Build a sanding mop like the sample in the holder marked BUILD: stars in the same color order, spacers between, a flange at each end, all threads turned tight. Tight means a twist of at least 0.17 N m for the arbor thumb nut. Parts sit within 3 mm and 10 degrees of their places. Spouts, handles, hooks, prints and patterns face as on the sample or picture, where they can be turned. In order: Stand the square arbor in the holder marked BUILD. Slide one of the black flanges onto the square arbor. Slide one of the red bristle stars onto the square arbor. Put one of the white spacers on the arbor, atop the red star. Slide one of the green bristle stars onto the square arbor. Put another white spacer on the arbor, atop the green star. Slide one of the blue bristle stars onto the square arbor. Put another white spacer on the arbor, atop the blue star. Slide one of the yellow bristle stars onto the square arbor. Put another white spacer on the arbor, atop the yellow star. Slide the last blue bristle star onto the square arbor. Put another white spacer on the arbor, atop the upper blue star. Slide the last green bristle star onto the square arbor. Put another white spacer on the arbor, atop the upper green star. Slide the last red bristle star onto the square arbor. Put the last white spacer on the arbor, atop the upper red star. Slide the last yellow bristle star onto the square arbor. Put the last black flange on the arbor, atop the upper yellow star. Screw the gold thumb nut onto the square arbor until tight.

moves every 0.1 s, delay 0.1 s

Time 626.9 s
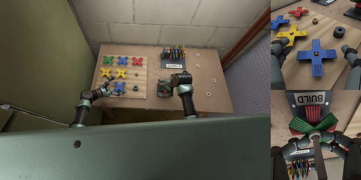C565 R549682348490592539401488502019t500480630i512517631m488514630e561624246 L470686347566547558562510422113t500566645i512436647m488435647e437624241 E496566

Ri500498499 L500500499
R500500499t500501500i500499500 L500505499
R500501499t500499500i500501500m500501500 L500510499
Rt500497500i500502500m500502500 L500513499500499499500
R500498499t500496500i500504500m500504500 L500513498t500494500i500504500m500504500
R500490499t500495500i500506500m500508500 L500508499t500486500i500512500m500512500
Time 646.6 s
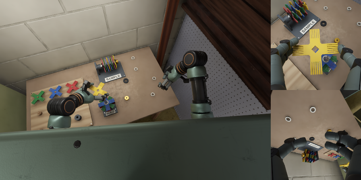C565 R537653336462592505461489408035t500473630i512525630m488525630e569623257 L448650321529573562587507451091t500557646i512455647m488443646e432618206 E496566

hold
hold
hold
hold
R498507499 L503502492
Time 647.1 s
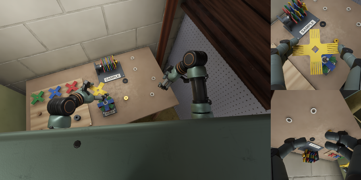C565 R537653335462592505462489408035t500473630i512525630m488525630e567623257 L448649321528573562587508451091t500557646i512455647m488443646e431618206 E496566

R496518499 L508505486500501500500
R493532499 L511510480500502500500
R490543499 L510514479
R487549500 L506518486500501499500
R487551501 L502519495
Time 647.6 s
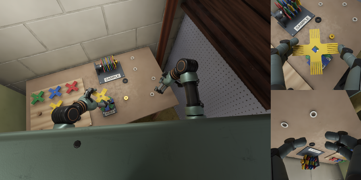C565 R533669336461592504462488408035t500473630i512525630m488525630e562624255 L452655314530573561586507450091t500557646i512455647m488443646e437614199 E496566

R487550501 L500520499
R488547500501501500500 L500521500
R491537500 L500527500
R495524499 L500531499
R498510499 L501528498
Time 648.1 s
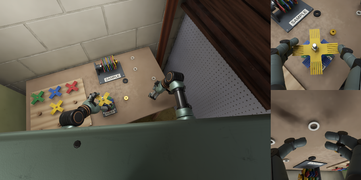C565 R527693336461592505461489409035t500473630i512525630m488525630e556624255 L452668313530573561586507449091t500557646i512455647m488443646e438614199 E496566

L501520498
R500499499 L500510499
hold
hold
hold
R501505500 L500500499t500496500m500507501
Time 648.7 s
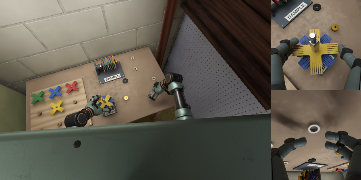C565 R527694336462592505461489409035t500473630i512525630m488525630e555624255 L452676313530573561586507449091t500557646i512455647m488443646e439615200 E496566

R501511500 Lt500499500m500500501
R502514500500500501500 L500500499t500501500i500498500m500498500
R502513500t500506499i500496500m500496500 L500498499t500503500i500497500m500497500
R501507500i500495500m500495500 L500492499t500504500i500495500m500497500
R500501499t500506500 L500483500500501500500t500507500i500487500m500493500
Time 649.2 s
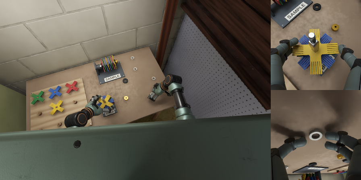C565 R527700336461592505461488409034t500474630i512525630m488525630e556623257 L452676313530573561586507449094t500558646i512454647m488441646e439615200 E496566

Ri500495500m500495500 L501475504500504500500t500507500i500483500m500493500
R500499498i500495500m500495500 L502470511500506500500i500486499m500497500
Rt500502500 L504474525500508500500t500502500
Rt500500499i500500501 L506479540500510500500
Ri500499499 L508482548500510500500m500501500
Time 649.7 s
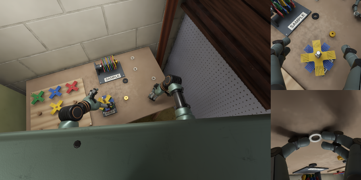C565 R527701337461592505461489409021t500480630i512518631m488517630e556623258 L453664319535573559582507443114t500566646i512437647m488434646e436618206 E496566

R500499500t500503498i500497498m500498499 L508482550500510500500
R500492499t500505497i500495497m500497498 L509482550500511500500
R501483497 L508482548500511501500
R502472490500499500500t500506498i500493498m500496499 L508482546501510501500
R504464481500498500500 L507482544501509500500
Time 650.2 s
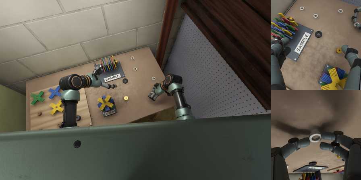C566 R527697336461592505461489409019t500480629i512518630m488514629e556623255 L458655345545573550569507428114t500566646i512436647m488435646e436624237 E496566

R506461474500497500500 L506486532500507500500
R507460469500496500500t500506498i500491497m500498500 L504491520500504500500
R507460467499496500500 L502495509
R506460466499496500500t500505498i500492497
R507459466500496500500t500504498i500493497m500501501
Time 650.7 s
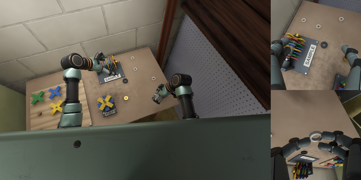C566 R530677322461592503466489407017t500481630i512518631m488511628e559624241 L461649361551573545560507420114t500566646i512436647m488435646e436622256 E496566

R507460468500497501500t500503498i500494497m500502501
R507461469499497501500t500502499m500503501
R506465471499496500500t500501499i500495498
R505472477m500502501
R502482486
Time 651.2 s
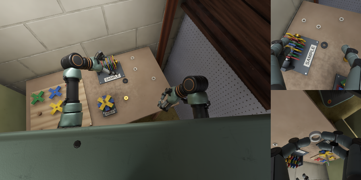C565 R534658308461592501471489405018t500481630i512518631m488513629e566622229 L461649361551573545560507421114t500566646i512436647m488435646e436622257 E496566

R501491493500499500500i500497499
R500497497
Ri500496498
hold
Rt500503499 B500501501
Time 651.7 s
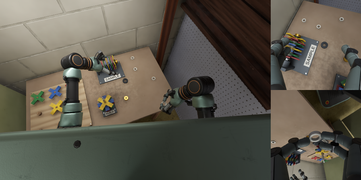C565 R535651302461592500473489404019t500480630i512518631m488514630e569621227 L460649361551573545560507421114t500566646i512436647m488435646e436622257 E496566

B502506508
B506517522
B510530539
R494499501 B513542553
L491502501500501499500 B514549562
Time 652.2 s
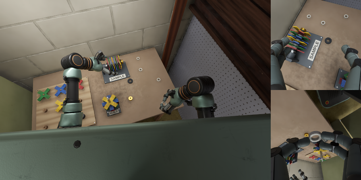C565 R533652303460592500473489404019t500480630i512517631m488514630e565621228 L459648362550574546560508421114t500566646i512436647m488435646e432622258 E496566

B515554568
R500499497500500500500 B516556571
R502499496 B515553569
B514548563
B511539550
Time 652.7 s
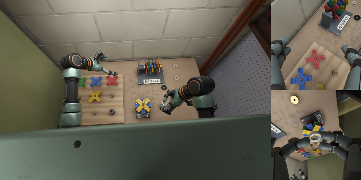C566 R535652302461592500473488404019t500480630i512517631m488514630e570621226 L461649361551573545560507420114t500566646i512436647m488435646e436622256 E496566

L503498498 B509530539
B505517523
hold
hold
hold
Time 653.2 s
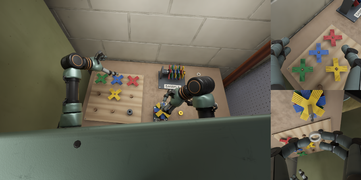C566 R536651302461592500473489404019t500480630i512517631m488514630e572621226 L462649361552573545560507420114t500566646i512436647m488435646e439622256 E496566

hold
hold
hold
hold
hold
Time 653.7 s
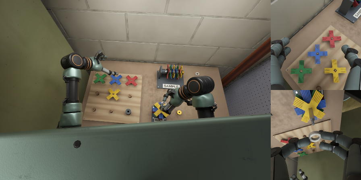C565 R535652302461592500473488404019t500480630i512517631m488514630e569621227 L461649361551573545560507420114t500566646i512436647m488435646e436622257 E496566

hold
hold
R505506498500501500500 L501506499
R508513497 L500515500
R507518497500501500500 L502528500
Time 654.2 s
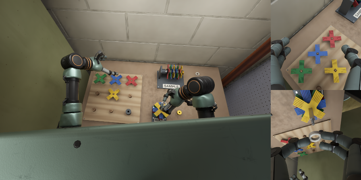C565 R535653302461592500473488405019t500480630i512517631m488514630e570621227 L461650361551573545560508420114t500566646i512436647m488435646e436622257 E496566

R504520499 L504538500
R501520499 L505544500500501500500
R500521499 L504547501
R499525499 L503545501
R499529499 L503542500
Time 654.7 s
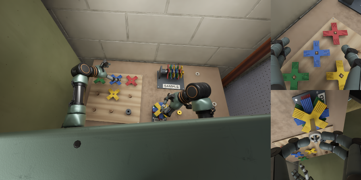C565 R537664302461592500472488405019t500480630i512517631m488514630e572620224 L462671362552573544559507420114t500566646i512436647m488435646e438622257 E496566

R499526499 L503531500
R500521499 L502519499
R500511499 L501508499
hold
hold
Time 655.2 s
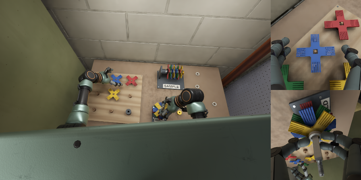C565 R537676302460592500472488405019t500480630i512517631m488514630e569620222 L464686362552573544559507420114t500566646i512436647m488435646e438621259 E496566

R500499499
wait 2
R500500499t500502499i500498499 L499505500
R500501499t500499500i500499500 L498511500500501500500
Rt500498500i500502500m500502500 L498514499
R500499500t500497500i500503500m500503500 L498512499t500495500i500504500m500505500
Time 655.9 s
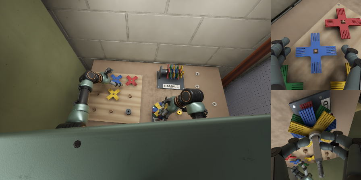C565 R537676302461592500472488405019t500480630i512518631m488514630e569620222 L464688362552573544559507419114t500566646i512436647m488435646e438621261 E496566

R500492499t500496500i500505500m500505500 L499508499t500488500i500512500m500512500
R500483499501502500500t500494500i500507500m500510500 L500502500t500488500i500512500m500512500
R500469498500507500500t500496500 Lt500491500i500512500m500512500
R500457499500512500500 Lt500503500i500499500m500502500
R499456506500515500500 Lt500501501i500499500m500505501
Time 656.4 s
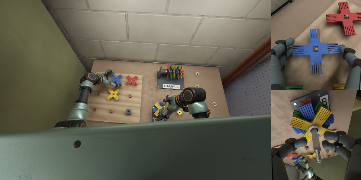C565 R537669302461592503467489406032t500474630i512524631m488522630e571619221 L463692362552573544558507419095t500558645i512448647m488443646e438620263 E496566

R498461515500517500500t500500499 Lt500496502i500501501m500506502
R497475530500517500500 Lt500492502i500504501
R497487543500517500500 Lt500489500i500508500m500509500
R496495550500517500500 Lt500490500m500511500
R496499550500517500500 Lm500512500
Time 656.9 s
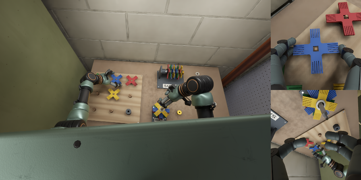C565 R536653315464592514441489420035t500473629i512526631m488525630e568622231 L463692363552573544558507419094t500558647i512450647m488443647e438620263 E496566

R496500549500516500500 Li500503500m500514500
R497499549501516500500
R497499548501516500500
R497499544501514500500
R497499533501511499500
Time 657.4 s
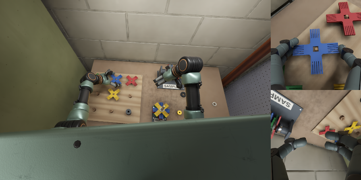C565 R534653342469592524419489442035t500473629i512526631m488525630e558624252 L463692362552573544558507419091t500558646i512455647m488444646e438620262 E496566

R498499521500507499500 L500497499
R499498510500504500500 L500490498
L501481495
L503474484500503500500
L505472471500507500500
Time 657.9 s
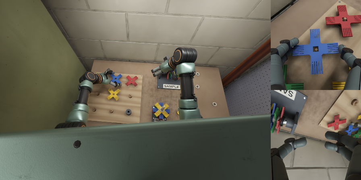C566 R534653353473592528413489452035t500473629i512526631m488525630e555623260 L463688361552573544558507419091t500558646i512456647m488444646e438621260 E496566

L507472459500509499500
L508471453500511499500
L509472451500511500500
L509472451500511500500
L509472450500512499500
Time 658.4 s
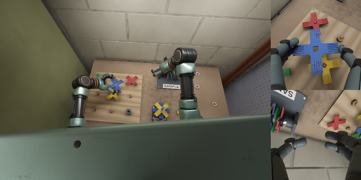C565 R534653353473592528413489452035t500473629i512526631m488525630e555623261 L467673341558573535545507411091t500558646i512456647m488444646e439624241 E496566

L509472451500512499500
L509472450500512499500
L509472451500511500500
L509472451500511500500
L509474455499511499500
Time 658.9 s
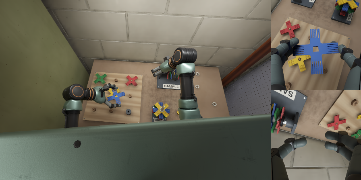C565 R534653353473592528413489452035t500473629i512526631m488525630e555623261 L472659314564573523526508404091t500558646i512456647m488444646e440623222 E496566

L507480464499509499500
L504487477500505499500
L502493489500503500500
hold
hold
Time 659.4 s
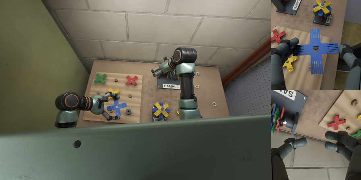C565 R534653353473592528413489452035t500473629i512526631m488525630e554623261 L475649298567573514513507401091t500558646i512456647m488444646e441620212 E496566

L500500499
hold
hold
R500499498
R500500498
